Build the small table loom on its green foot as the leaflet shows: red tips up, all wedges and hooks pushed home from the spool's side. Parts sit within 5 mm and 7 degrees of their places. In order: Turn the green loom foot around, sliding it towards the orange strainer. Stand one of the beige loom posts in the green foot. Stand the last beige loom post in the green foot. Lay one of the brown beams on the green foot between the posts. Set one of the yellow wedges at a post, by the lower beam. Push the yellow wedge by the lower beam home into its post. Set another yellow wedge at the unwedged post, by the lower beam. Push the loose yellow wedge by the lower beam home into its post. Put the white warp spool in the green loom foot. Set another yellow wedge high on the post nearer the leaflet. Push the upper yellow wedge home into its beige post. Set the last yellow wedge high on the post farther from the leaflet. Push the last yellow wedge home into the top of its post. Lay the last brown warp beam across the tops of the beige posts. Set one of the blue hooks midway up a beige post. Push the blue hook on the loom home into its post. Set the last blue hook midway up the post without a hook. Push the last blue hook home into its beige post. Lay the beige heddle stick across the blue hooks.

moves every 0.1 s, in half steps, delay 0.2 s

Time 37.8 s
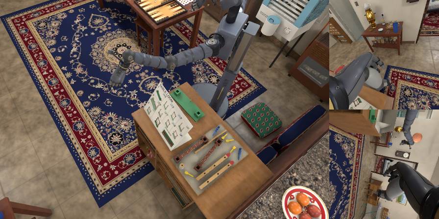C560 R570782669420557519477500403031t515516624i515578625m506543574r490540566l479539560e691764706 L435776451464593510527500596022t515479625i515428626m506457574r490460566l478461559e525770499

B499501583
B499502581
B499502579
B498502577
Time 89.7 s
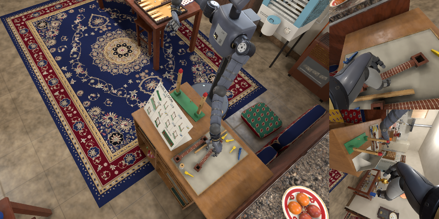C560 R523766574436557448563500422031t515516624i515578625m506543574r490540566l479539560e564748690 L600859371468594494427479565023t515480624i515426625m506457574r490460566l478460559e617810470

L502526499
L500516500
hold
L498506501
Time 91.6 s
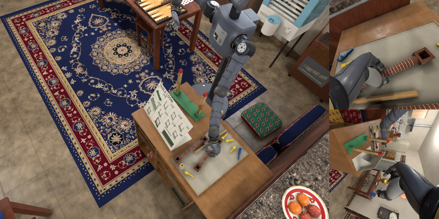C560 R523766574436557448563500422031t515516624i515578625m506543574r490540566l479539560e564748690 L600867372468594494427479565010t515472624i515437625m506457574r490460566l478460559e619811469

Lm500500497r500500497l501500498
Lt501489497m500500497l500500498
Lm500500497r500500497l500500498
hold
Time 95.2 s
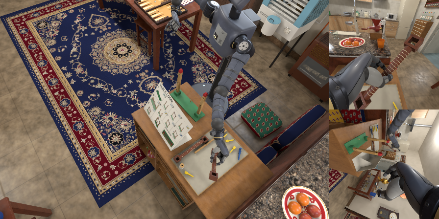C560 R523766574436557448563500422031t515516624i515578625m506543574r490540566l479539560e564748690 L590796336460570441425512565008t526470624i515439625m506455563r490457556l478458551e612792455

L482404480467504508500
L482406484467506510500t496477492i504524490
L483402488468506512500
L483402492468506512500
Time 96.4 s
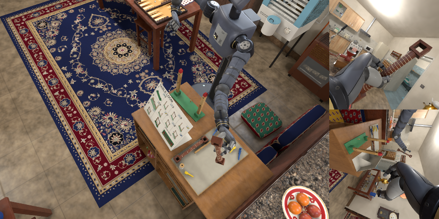C560 R523766574436557448563500422031t515516624i515578625m506543574r490540566l479539560e564748690 L577728331439503421428539557009t518471624i516438625m506455563r490457556l478458551e610779449

L480410529469514509500t506476491i491524489
L480410533469516509500t514480492i489523488
L479410536471516509500t518480492
L479412540471516509500t518475491i502523490
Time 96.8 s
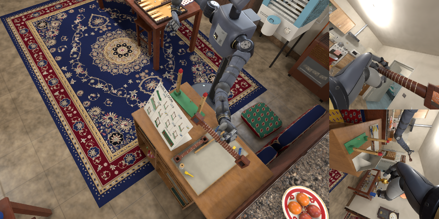C560 R523766574436557448563500422031t515516624i515578625m506543574r490540566l479539560e564748690 L572706337431481430431546555005t506467622i523439625m506455563r490457556l478458551e608772447

L479414547471518509500t508473490i504521491
L479416551471520509500t499473490
L480418553472520506500i499523490e499462494
L479420556472520506500e505462491
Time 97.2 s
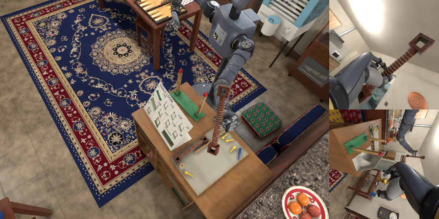C560 R522766574436557448563500422031t515516624i515578625m506543574r490540566l479539560e564748690 L567685347425462446435554553010t523472624i521438625m506455563r490457556l478458551e604764448

L479424560472520506500
L478428563471520504500t505475491i494526488
L476430568472522502500t510476491i493526487
L476434572472524502500
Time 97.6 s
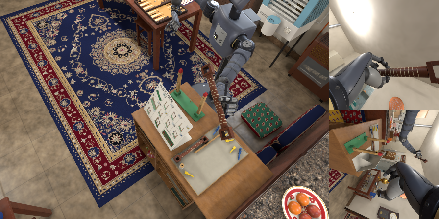C560 R523766574436557448563500422031t515516624i515578625m506543574r490540566l479539560e564748690 L562667360420449468440562550007t513469623i528440625m506455563r490457556l478458551e604757447

L477438576472524502500t510475490i502523490
L479442580473524499500t501474490i504520492
L478446582472522497500t497474491i503520492
L477452585472522497500i501522491
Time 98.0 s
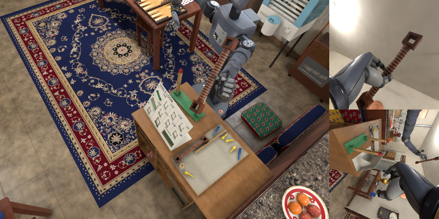C560 R523766574436557448563500422031t515516624i515578625m506543574r490540566l479539560e564748690 L556652378417444494448572546009t526471624i518439625m506455563r490457556l478458551e604749446

L474458588473524494500e501462502
L475462590474524492500t496476491e504464500
L477468591474524492500e502466504
L480474588476522491500i501524490e496466506
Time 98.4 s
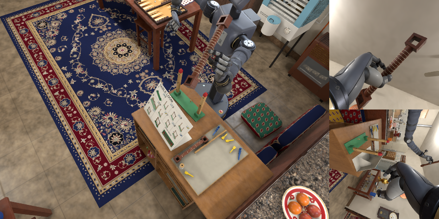C560 R522766574436557448563500422031t515516624i515578625m506543574r490540566l479539560e564748690 L551641398416449520458582538009t523471624i518438625m506455563r490457556l478458551e603742447

L488486556484514494500e500474504
hold
hold
hold
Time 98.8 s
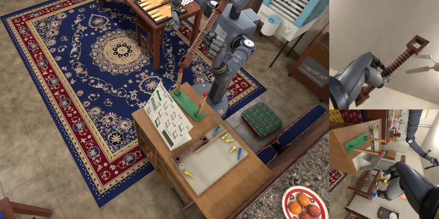C560 R522766574436557448563500422031t515516624i515578625m506543574r490540566l479539560e564748690 L547636413418457537467589531009t520471624i515438625m506455563r490457556l478458551e603738448

L502502499
Lt499475491
L501500506
L501500506
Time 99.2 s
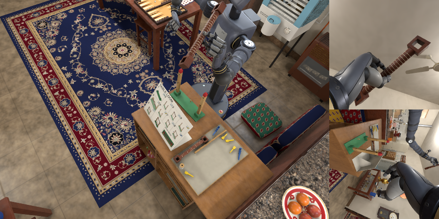C560 R523766574436557448563500422031t515516624i515578625m506543574r490540566l479539560e564748690 L547637413418457537467589531009t520471624i515438625m506455563r490457556l478458551e603737448

hold
hold
L491494543489510494500
L481488585479520488500t499475491
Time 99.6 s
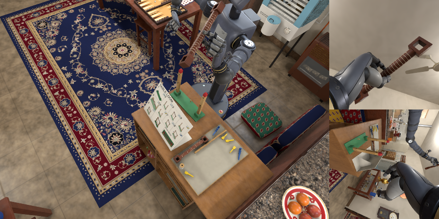C560 R522766574436557448563500422031t515516624i515578625m506543574r490540566l479539560e564748690 L547636413418457537467589531009t519471624i515438625m506455563r490457556l478458551e603738448

L478492602476522485500
L479498604475522483500
L479508599476520480500
L479516595475518478500e502484504
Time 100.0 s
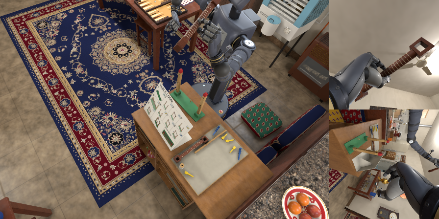C560 R522766574436557448563500422031t515516624i515578625m506543574r490540566l479539560e564748690 L543635432421471554479596520009t517471624i516438625m506455563r490457556l478458551e602735449

L482524591477518478500e504488500
L484530591478516475500
L484540591477514473500
L487544587479512472500
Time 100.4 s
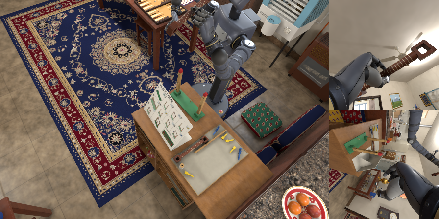C560 R522766574436557448563500422031t515516624i515578625m506543574r490540566l479539560e564748690 L539640453427495568498600504009t516471624i516438625m506455563r490457556l478458551e602734449

L486550581480510470500
L489556577480508470500
L493564571482506469500e517500488
L494570564483502468500e519500485
